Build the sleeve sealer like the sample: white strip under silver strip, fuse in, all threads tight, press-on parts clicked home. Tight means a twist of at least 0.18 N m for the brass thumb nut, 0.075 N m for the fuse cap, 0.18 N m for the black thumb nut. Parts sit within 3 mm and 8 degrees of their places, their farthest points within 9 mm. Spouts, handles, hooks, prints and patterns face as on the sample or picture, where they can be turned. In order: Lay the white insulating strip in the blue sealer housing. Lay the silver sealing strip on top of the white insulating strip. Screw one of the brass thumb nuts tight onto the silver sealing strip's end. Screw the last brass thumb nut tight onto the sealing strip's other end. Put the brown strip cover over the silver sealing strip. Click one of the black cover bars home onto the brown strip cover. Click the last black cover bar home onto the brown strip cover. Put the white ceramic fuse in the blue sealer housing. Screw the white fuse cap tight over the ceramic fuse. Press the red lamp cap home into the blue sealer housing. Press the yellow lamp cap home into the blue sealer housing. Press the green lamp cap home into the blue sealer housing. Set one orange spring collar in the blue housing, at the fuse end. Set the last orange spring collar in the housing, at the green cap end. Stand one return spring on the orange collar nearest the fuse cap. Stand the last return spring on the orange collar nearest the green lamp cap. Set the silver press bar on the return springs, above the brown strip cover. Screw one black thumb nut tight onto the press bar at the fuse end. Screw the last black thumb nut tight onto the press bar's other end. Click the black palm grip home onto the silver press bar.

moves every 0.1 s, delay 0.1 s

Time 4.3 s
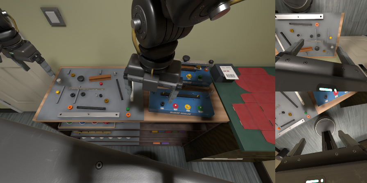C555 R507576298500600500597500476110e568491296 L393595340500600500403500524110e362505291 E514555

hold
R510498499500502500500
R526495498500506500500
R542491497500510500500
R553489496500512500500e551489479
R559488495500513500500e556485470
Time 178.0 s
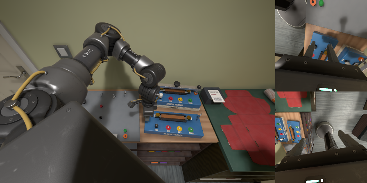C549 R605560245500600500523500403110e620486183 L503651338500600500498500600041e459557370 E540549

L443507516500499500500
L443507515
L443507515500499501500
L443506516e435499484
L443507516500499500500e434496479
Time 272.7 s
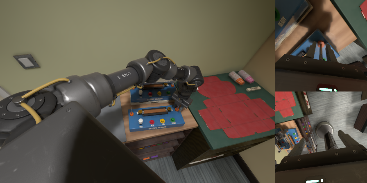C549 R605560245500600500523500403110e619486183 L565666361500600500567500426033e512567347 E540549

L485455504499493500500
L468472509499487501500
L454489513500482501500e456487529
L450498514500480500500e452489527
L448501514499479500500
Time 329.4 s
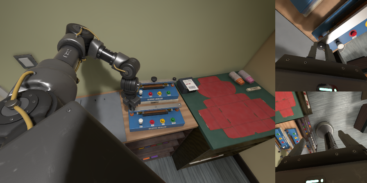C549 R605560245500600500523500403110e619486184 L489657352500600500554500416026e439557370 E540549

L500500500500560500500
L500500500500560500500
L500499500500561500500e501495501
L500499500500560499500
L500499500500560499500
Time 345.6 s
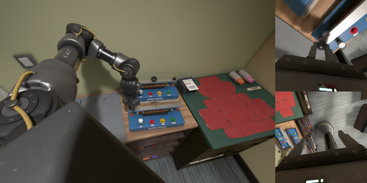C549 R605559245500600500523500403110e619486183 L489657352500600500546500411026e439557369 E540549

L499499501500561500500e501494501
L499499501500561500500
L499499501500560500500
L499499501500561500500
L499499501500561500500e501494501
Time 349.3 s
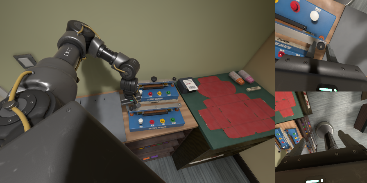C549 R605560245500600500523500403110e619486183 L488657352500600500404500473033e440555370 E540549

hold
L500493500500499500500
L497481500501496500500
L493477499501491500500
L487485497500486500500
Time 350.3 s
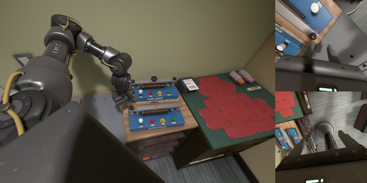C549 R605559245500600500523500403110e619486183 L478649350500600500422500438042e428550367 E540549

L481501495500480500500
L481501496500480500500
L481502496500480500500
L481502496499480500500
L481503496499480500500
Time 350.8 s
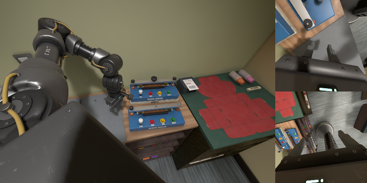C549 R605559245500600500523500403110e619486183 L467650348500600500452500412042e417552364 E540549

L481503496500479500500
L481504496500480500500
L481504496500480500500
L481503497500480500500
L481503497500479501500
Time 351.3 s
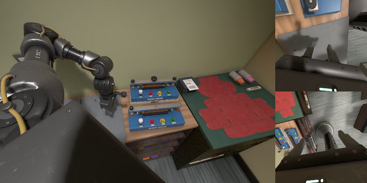C549 R605559245500600500523500403110e619486183 L459652346501600500482500402042e406554359 E540549

L481504496500479501500
L481504496500480500500
L481504496500480500500
L481503496500480500500
L481503496500480500500
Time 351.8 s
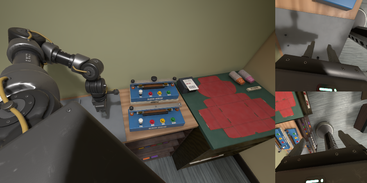C549 R605559245500600500523500403110e619486183 L449653344500600500518500402042e396555353 E540549

L481503496500480500500
L481504496500480500500
L481504497500480500500
L481504497500480500500
L481503496500480500500
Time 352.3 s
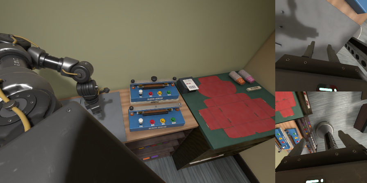C549 R605559245500600500523500403110e619486183 L439655343500600500551500414042e386556344 E540549

L481503496500480500500
L481503496500479500500
L481504496500480500500
L485503497500484500500
hold
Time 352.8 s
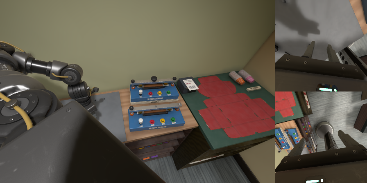C549 R605559245500600500523500403110e619486183 L430657341501600500577499436042e378556335 E540549

hold
L500500500500500501500
hold
L500500500500500500500
hold
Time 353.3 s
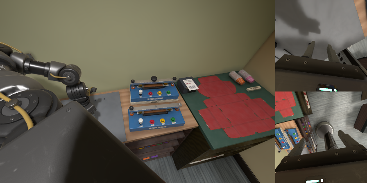C549 R605559245500600500523500403110e619486183 L430657341500600500578500438042e378556335 E540549

hold
hold
hold
L501500500
hold
hold
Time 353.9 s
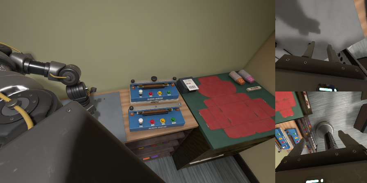C549 R605559245500600500523500403110e619486183 L430657341500600500578500438042e378556335 E540549

L500500500
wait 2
L493502498500492500500
L486503496500484500500
L481503494500479500500
L480503495500479500500
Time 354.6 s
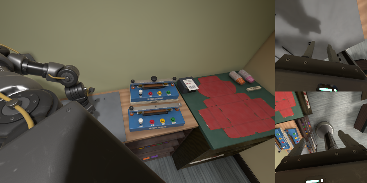C549 R605559245500600500523500403110e619486183 L426658340500600500586500449042e374556331 E540549

L480503496500479500500
L481504497500479500500
L481504496500480500500
L481504496500480500500
L481503496500480501500
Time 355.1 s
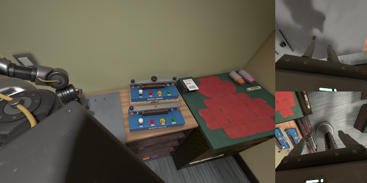C549 R605559245500600500523500403110e619486183 L417660338501600500599499483042e368554321 E540549

L481503496500479500500
L481503496500480500500
L481504496500480500500
L481504496500480500500
L481503496500479500500
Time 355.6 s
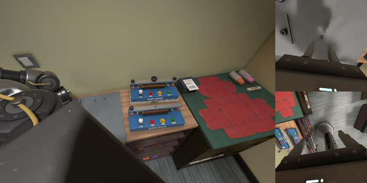C549 R605559245500600500523500403110e619486183 L407662336500600500598500519042e364553313 E540549

L481503496500479500500e492499482
L481503496500480500500e494501482
L481504496500480500500e495500484
L481504496500480501500e494501485
L481503496500480501500
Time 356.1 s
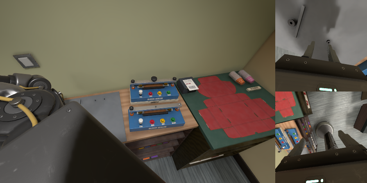C549 R605559245500600500523500403110e619486183 L397664334500600500585500553042e361553305 E540549

L481503496500480500500
L481504496500480500500
L481504496500480500500
L482503497500480500500e496503485
L481503497500479500500
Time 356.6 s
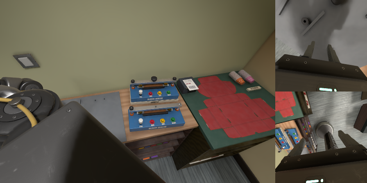C549 R605559245500600500523500403110e619486183 L388666332500600500561500579042e359553298 E540549

L482503496500480500500
L481504496500480500500
L481504496500480500500
L481504496500479501500
L481503496500480501500e498505487
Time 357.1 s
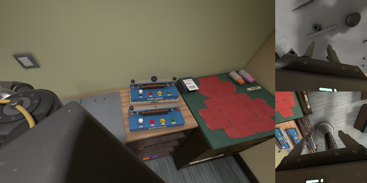C549 R605559245500600500523500403110e619486183 L378667330501600500530500596042e358554292 E540549

L481504496500480500500
L481505496500480500500
L482507497500481500500
L486513497500485500500
L492517498500491500500
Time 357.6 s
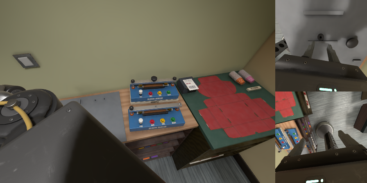C549 R605559245500600500523500403110e619486183 L369670328500600500496500600042e357557287 E540549

L497512500
hold
L500500500
hold
hold
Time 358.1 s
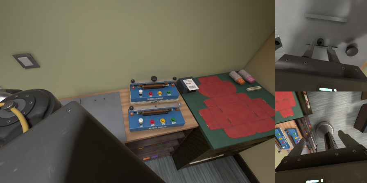C549 R605559245500600500523500403110e619486183 L367674328500600500490500600042e357559288 E540549

L500501500500499500500
L499504499
L499506499
L500506499
L500505499
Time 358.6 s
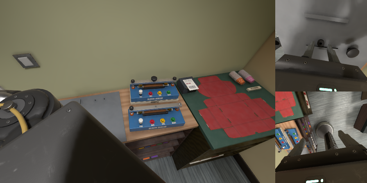C549 R605559245500600500523500403110e619486183 L367676328500600500489500599042e358560288 E540549

L500505499
L500506499
L500506500
L500506500
L500506500e501508499
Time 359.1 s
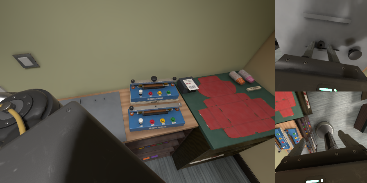C549 R605559245500600500523500403110e619486183 L367679328500600500489500599042e358562288 E540549

L500506500
L500505500
L500504499
L500503500
L500501500
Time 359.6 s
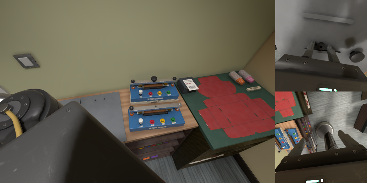C549 R605559245500600500523500403110e619486183 L367682327500600500489500599042e358565288 E540549

hold
L500499500500500500477
L500500500
hold
hold
hold
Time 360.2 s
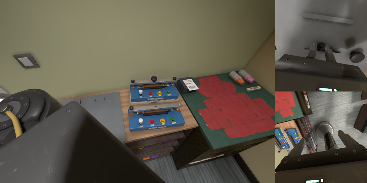C549 R605559245500600500523500403110e619486183 L367682328500600500489500599024e358565288 E540549

hold
L500500500500500500494
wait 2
L505486501
L512473502500499500500
L528471504
L545478506500498500500
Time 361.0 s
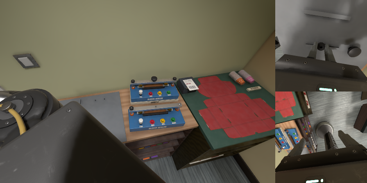C549 R605559245500600500523500403110e619486183 L372674328500600500489500599024e358560288 E540549

L555484509500497500500e504501521
L557486510499497500500e505504527
L557487511500497500500
L557487509500497500500
L557487509500497499500
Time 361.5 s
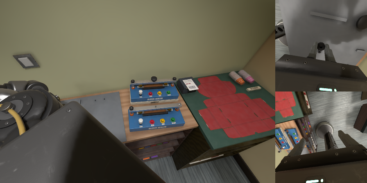C549 R605559245500600500523500403110e619486183 L400667333500600500484500599024e361561303 E540549

L557486509500497499500e525491561
L557486509499497500500e533486570
L558487509499497500500e542489571
L558487510500496500500e545495564
L558488509500496499500e547501555
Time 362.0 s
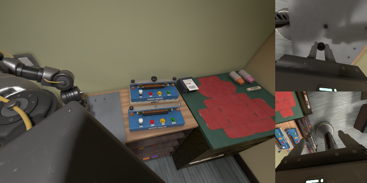C549 R605559245500600500523500403110e619486183 L429660338500600500478500598024e378556335 E540549

L557486509500497499500e550503549
L557486508500497500500e554505547
L557487508500497500500e558503543
L557487509500496500500e561499538
L558486510e564491534
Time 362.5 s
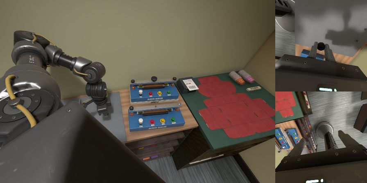C549 R605559245500600500523500403110e619486183 L458653342500600500473500596024e406557358 E540549

L557487510500497500500e564489528
L557489509500497500500e563490522
L557491509500496500500e559493517
L558494509500497499500e557494512
L558496510500497499500
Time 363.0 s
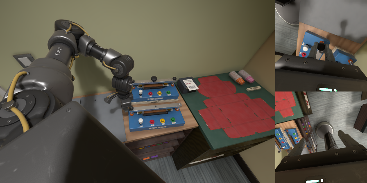C549 R605559245500600500523500403110e619486183 L487648347500600500468500595024e437553369 E540549

L558497510500497499500
L557498509500497500500
L559498509500497500500
L559498509500497500500
L559497510500497499500e551497493
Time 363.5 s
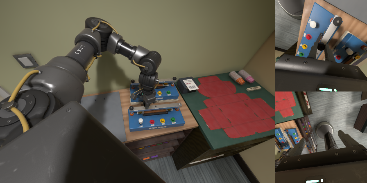C549 R605559245500600500523500403110e619486183 L517647352500600499463500593024e465553369 E540549

L558497510501497499500
L558497510501497499500
L557498509501497500500
L558497509500497500500
L557498509500497500500
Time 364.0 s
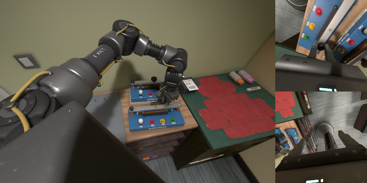C549 R605560245500600500523500403110e619486183 L546646356500600499458500591024e491553362 E540549

L553500509501497499500
L544504508501497499500
L527512505
L511518503
L501515502
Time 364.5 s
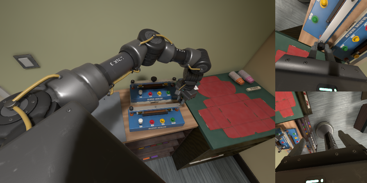C548 R605560245500600500523500403110e619486184 L564650359500600500454500589024e508558351 E540549

hold
hold
hold
hold
L500501500
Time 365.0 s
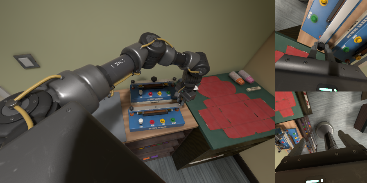C549 R605560245500600500523500403110e619486183 L564652360501600500454500589024e509559351 E540549

L500502501
L499504501
L499505501
L500505500
L501505500
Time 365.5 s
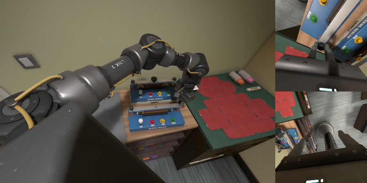C549 R605560245500600500523500403110e619486183 L564654360501600500454500589024e509560350 E540549

L500505499
L500505499
L500504499
L500505499
L500504499
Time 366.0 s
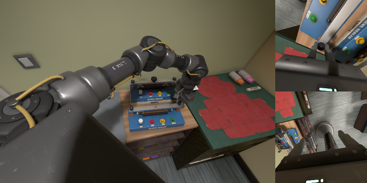C549 R605560245500600500523500403110e619486183 L564656360501600500454500589024e509562350 E540549

L500500499
hold
hold
hold
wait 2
L500500499500523501500
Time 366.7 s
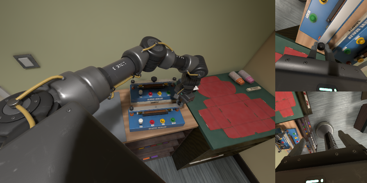C549 R605560245500600500523500403110e619486183 L564656360501600500456500590024e509562350 E540549

L500500499500546501500
L500500499500559500500
L500499498501561500500e505483498
L500499498501562500500
L500499498501561500500e504489498
